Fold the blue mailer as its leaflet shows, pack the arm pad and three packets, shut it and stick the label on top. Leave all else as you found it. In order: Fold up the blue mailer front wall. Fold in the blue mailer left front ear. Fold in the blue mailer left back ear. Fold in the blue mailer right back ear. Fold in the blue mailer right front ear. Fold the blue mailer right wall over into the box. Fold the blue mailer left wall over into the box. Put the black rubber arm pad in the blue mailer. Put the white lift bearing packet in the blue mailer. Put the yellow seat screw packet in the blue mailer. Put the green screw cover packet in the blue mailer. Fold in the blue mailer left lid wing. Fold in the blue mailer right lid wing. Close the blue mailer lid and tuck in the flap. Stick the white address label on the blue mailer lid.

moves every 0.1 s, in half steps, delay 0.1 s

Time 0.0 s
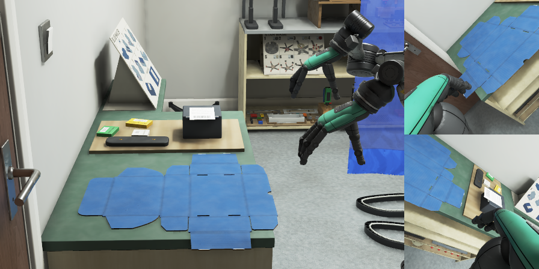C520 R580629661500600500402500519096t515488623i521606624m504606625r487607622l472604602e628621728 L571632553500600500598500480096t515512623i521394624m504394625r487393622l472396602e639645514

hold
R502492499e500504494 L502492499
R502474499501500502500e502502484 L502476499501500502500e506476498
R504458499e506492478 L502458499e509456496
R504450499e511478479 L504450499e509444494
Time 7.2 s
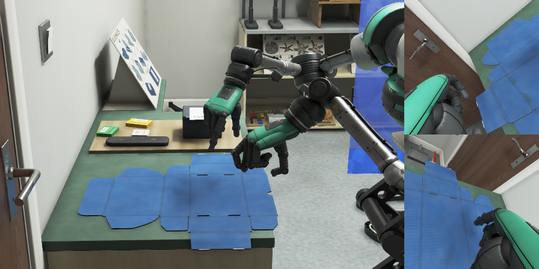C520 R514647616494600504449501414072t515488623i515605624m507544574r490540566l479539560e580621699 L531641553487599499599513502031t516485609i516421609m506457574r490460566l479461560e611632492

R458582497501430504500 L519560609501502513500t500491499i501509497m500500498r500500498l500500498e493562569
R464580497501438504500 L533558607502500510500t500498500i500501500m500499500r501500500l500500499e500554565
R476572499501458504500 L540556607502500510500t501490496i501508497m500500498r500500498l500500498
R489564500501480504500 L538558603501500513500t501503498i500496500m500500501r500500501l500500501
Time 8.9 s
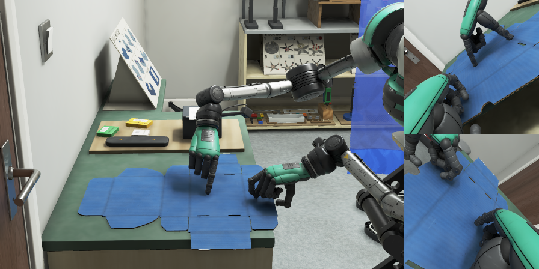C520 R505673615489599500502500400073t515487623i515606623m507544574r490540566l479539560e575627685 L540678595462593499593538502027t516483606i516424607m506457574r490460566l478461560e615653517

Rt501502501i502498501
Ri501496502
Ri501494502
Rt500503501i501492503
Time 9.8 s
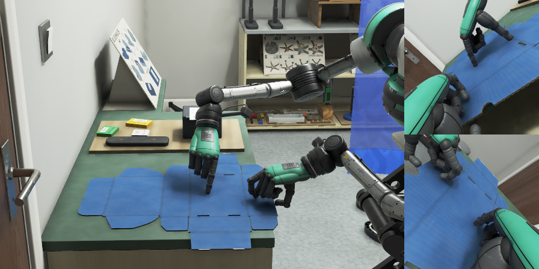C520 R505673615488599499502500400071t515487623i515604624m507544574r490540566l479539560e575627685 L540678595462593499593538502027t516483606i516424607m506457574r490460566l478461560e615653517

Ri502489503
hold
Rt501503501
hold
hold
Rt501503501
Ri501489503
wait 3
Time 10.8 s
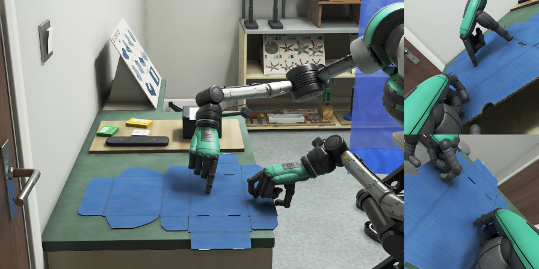C520 R505673615488599499502500400071t515488623i515603625m507544574r490540566l479539560e575627685 L540678595462593499593538502027t516483606i516424607m506457574r490460566l478461560e615653517

hold
Ri502490502
Rt501503500i502491502
hold
Rt501503500
hold
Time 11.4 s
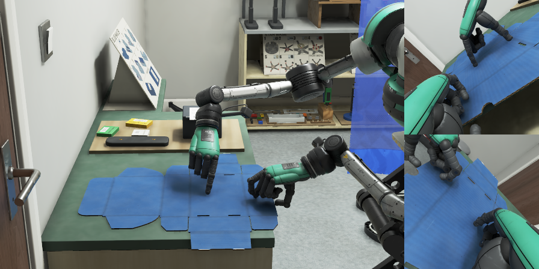C520 R505673615488599499502500400070t515488623i515603624m507544574r490540566l479539560e575627685 L540678595462593499593538502027t516483606i516424607m506457574r490460566l478461560e615653517

Rt501504501i501489503
Ri501488503
hold
Ri502488503
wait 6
Rt502502500
hold
hold
hold
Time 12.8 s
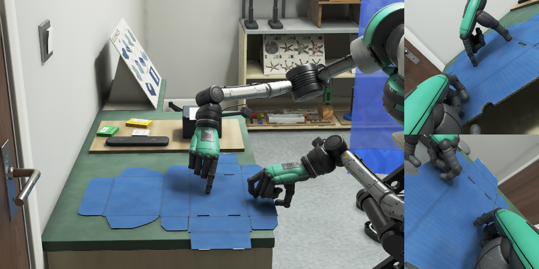C520 R505673615488599500502500400069t516490623i515603624m507544574r490540566l479539560e575627685 L540678595462593499593538502027t516483606i516424607m506457574r490460566l478461560e615653517

hold
hold
hold
hold
hold
hold
Rt501502500
hold
hold
hold
hold
Ri501488503
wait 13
Ri502488503
hold
Rt500502501
hold
hold
hold
hold
hold
hold
hold
hold
hold
hold
hold
hold
Rt500502500
hold
hold
Rt501502500
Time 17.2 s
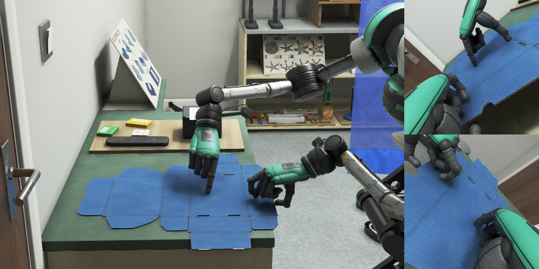C520 R505673615488599500502500400068t515491623i515603625m507544574r490540566l479539560e575627685 L540678595462593499593538502027t516483606i516424607m506457574r490460566l478461560e615653517

hold
hold
Rt501501500
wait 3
Rt502502500
hold
hold
R502526506 L491504499
R502536506 L483508500
R502540506t502501501 L472506500
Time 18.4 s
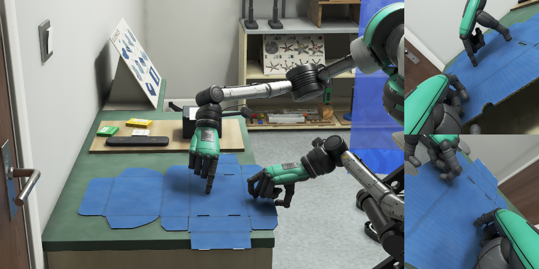C520 R505673615488599500502500400068t516490622i515603625m507544574r490540566l479539560e575627685 L539678595462593499593538502027t516483606i516424607m506457574r490460566l478461560e614653517

L466500500
R500540506 L470492501
L483484500501502497500
L491474499502500493500
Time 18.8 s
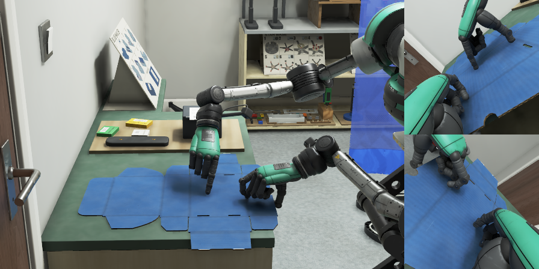C520 R505673614488599499502499400068t516489622i515601625m507544574r490540566l479539560e575627685 L534677595463593499593537502028t516483607i516424607m506457574r490460566l478461560e612653518

Ri502490502 L489466500500500489500
L481460501500500485500e466492511
Rt503502500 L472456500500500485500t500498499
L462458502500500485500
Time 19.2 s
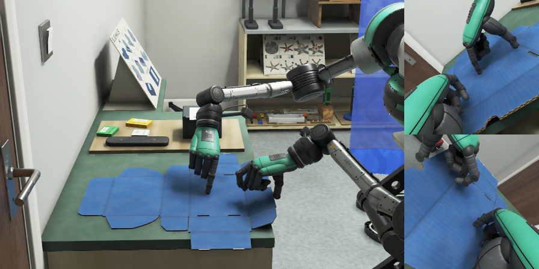C520 R505673614488599499502499400068t516490623i515602625m507544574r490540566l479539560e575627685 L533670595470595500595530502029t516485608i516424607m506457574r490460566l478461560e606652520

L453464501500500485500t500497498
L449470501500500489500
L444478500t500496497
L444490498501498497500
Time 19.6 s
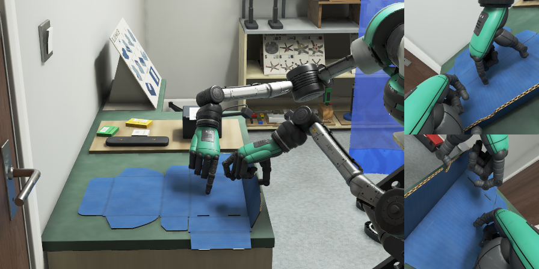C520 R505673614488599499502499400068t516490622i515602625m507544574r490540566l479539560e575627685 L524663595478598499598522501029t516484608i516424607m506457574r490460566l478461560e599650525

L445502498t499497497
L450512498
L456520498t499498498
L461524500
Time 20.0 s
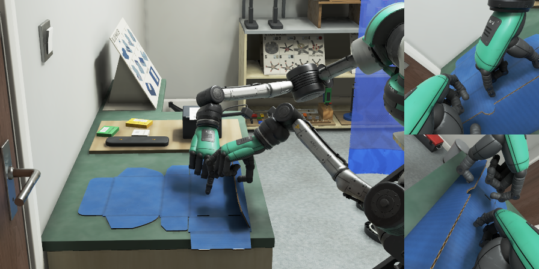C520 R505673614488599499502500400068t516490622i515602625m507544574r490540566l479539560e575627685 L515664595479598500598521502026t516481606i516424607m506457574r490460566l478461560e595648527

Ri503489503 L470524499t499500499
L478518498
Lt500501499
hold
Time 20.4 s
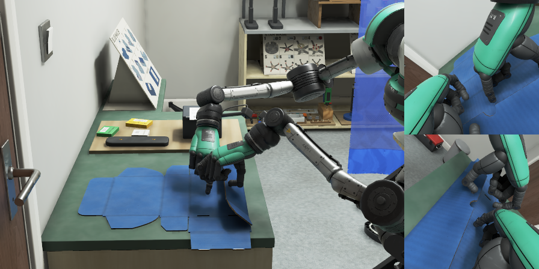C520 R505673614487599499502500400068t515490622i515602625m507544574r490540566l479539560e575627685 L511666595479598500598521502026t516482606i516424607m506457574r490460566l478461560e594648528

hold
Lt500501499
hold
hold
L489516498
Lt500500499
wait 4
Ri504489503 Lt501501500
hold
hold
hold
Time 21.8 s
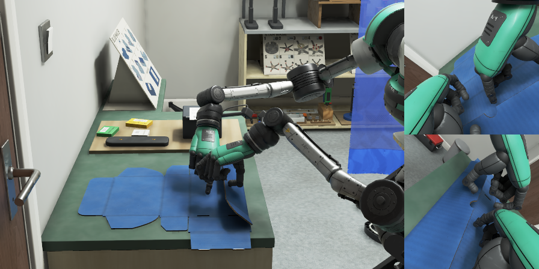C520 R505673614487599499502500400068t515490622i515602625m507544574r490540566l479539560e575627685 L511665595479598500598521502028t516483606i516424607m506457574r490460566l478461560e594648528

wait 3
Lt501500499
Ri503490502
Lt501499499
hold
Ri504489503
hold
hold
Lt501500500
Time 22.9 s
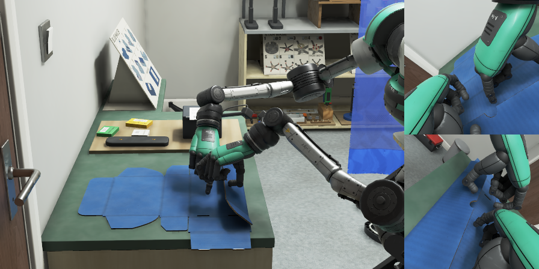C520 R505673614487599499501500400068t515490622i515602625m507544574r490540566l479539560e575627685 L511665595479598500598521502028t516483606i516424607m506457574r490460566l478461560e594648528

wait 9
Lt501499500
hold
hold
hold
hold
hold
Ri503489503 Lt500499499
hold
hold
hold
hold
Ri503490502
hold
hold
Lt501499500
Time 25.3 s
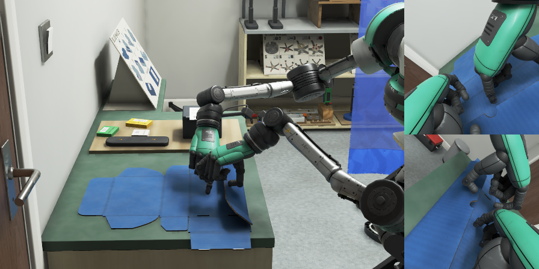C520 R505673614487599499502500400068t515490622i515602624m507544574r490540566l479539560e575627685 L511666595479598500598521502027t516483606i516424607m506457574r490460566l478461560e594648528

Ri503489503
hold
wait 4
R500542506 L511484489499526503500e508488454
R500544506 L533456481500552506500e519476411
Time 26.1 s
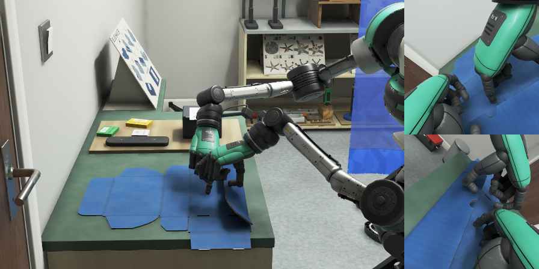C520 R505673614487599499502500400068t515490622i515602625m507544574r490540566l479539560e575627685 L511666595479598500598521502028t516483607i516424607m506457574r490460566l478461560e594648528

L540458469501568504500e525460389
L539474461499578498500e528444386
L536482456499584496500t499500500
L536486456501584497500t499501500
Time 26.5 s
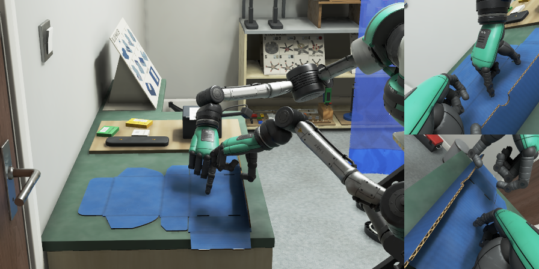C520 R504673614488599499502499400068t516490622i516602625m507544574r490540566l479539560e575627685 L520657589479597509587523457027t517482606i516424607m506457574r490460566l478461560e599640507

L535490452508578499500
L536494449516574502500
L536498449528570506500e546480463
L535502448538564509500e547508484
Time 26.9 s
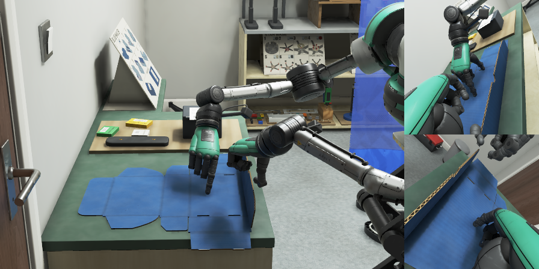C520 R504673614488599499502499400068t516490622i516602625m507544574r490540566l479539560e575627685 L530654580487596523548526416027t516482606i516424607m506457574r490460566l478461560e605626490

L534504450540556510500
L531506458538550509500
Ri502489502 L513526473532534505500
L490554487528516500500
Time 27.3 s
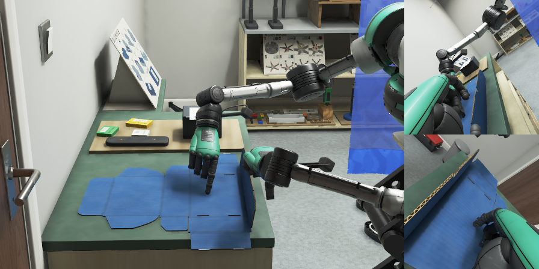C520 R504673614488599499502499400068t516490622i516602625m507544574r490540566l479539560e575627685 L539654570496583555504555417027t516483606i516424607m506457574r490460566l478461560e614631491

L466552494521504498500
L445526491
Ri502489503 L434508496
L431504505
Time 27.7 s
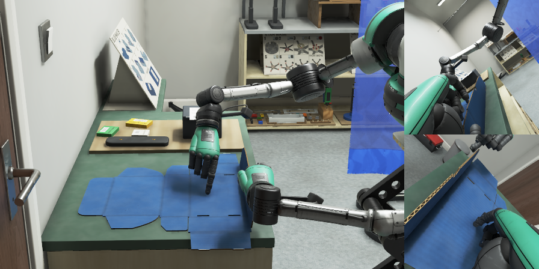C520 R505673614488599499502499400068t516489622i516602624m507544574r490540566l479539560e575627685 L531661568498576565501565424027t516483606i516424607m506457574r490460566l478461560e607637499

L435506521
L443510535
L459516548e462502534
L473520558e475506529
